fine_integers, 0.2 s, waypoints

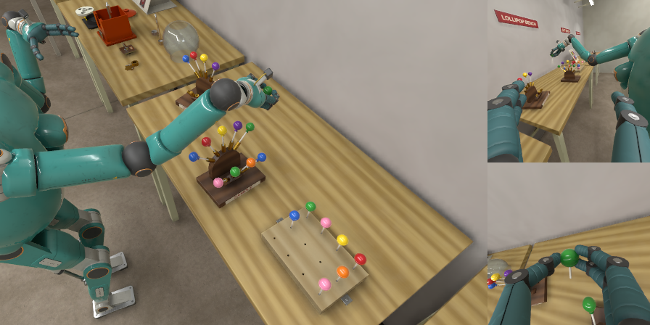R 756 -191 1116, 73 47 -50, 27 -87 -42, 17, tips 0 -19 144, 12 17 147, -12 15 146. L 231 354 1115, 53 -85 -7, -84 -51 -18, 126, tips 0 75 145, 12 -74 147, -12 -74 147. Base. Camera 368 -861 1690, 28 59 -76, 90 -43 0
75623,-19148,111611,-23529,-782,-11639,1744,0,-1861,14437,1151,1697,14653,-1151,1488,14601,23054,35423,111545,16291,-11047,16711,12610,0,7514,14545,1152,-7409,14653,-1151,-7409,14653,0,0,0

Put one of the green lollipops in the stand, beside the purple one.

76716,-13630,111639,-22761,-670,-10940,272,0,317,13448,1151,-302,13754,-1152,-313,13801,23020,35412,111576,16256,-11001,16741,12610,0,7515,14544,1152,-7410,14652,-1151,-7410,14652,36,-70,0
